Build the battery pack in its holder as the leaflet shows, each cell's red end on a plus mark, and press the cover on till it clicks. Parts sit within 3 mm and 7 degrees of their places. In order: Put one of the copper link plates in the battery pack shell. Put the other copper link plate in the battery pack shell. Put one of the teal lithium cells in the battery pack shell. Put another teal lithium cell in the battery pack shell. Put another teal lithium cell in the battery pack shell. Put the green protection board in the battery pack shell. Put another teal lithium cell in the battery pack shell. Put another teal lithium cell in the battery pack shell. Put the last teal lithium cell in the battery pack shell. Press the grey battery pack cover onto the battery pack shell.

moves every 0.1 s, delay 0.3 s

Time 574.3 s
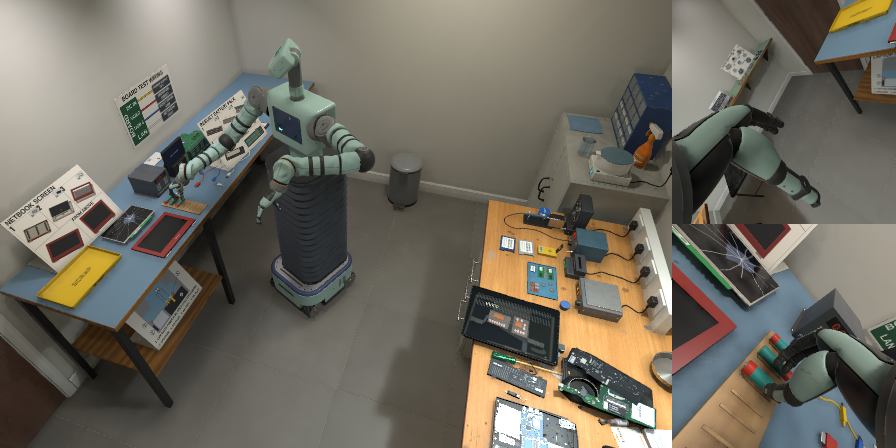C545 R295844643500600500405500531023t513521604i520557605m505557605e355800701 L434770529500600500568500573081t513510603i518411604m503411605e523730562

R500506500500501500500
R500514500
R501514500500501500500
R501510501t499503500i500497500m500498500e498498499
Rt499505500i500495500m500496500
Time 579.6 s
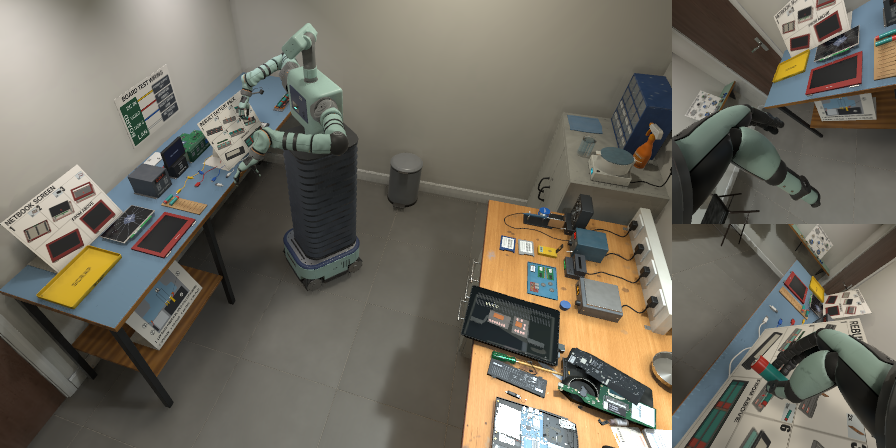C545 R367805776500600501452501412014t512526605i520552606m506553605e428754853 L403772590501600502588499548081t513510603i518411604m503411605e498730597

B466464459
B474472468
B483482479
B493492491
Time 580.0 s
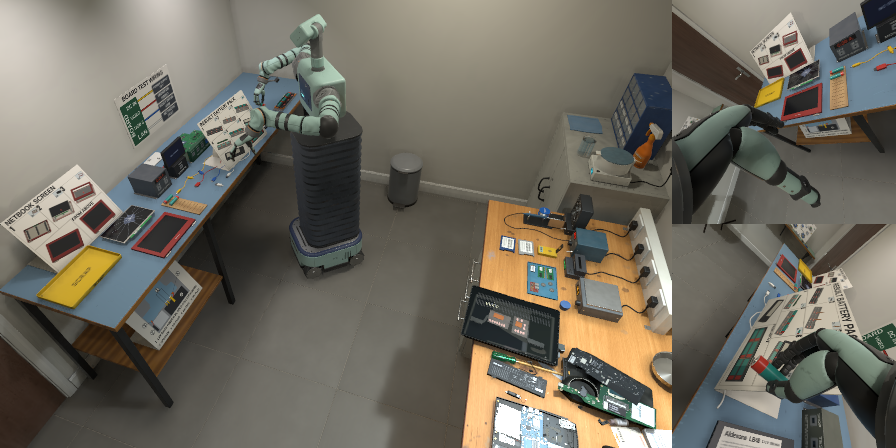C545 R382806814499600499441499419014t512526605i520552606m506553605e453754881 L394769626500600499593500537081t513510603i518411604m503411605e487730617

hold
hold
hold
hold
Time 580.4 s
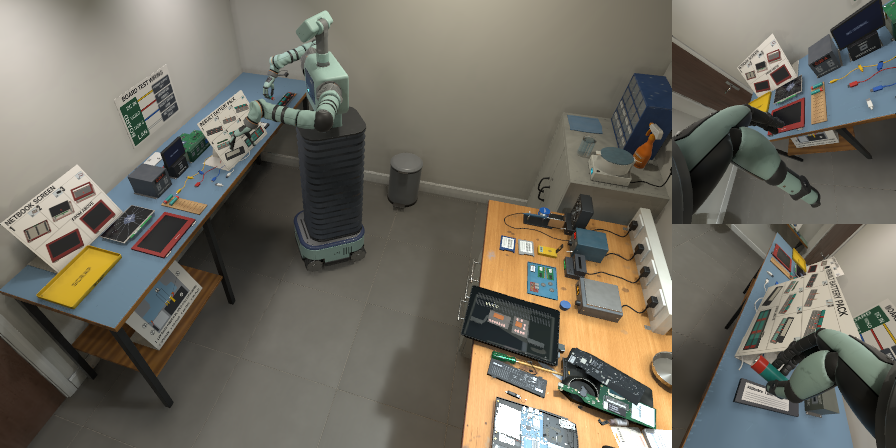C545 R393805834499600499435499424014t512526605i520552606m506553605e466754893 L390769645500600500596500529081t513510603i518411604m503411605e482730628

hold
hold
hold
hold
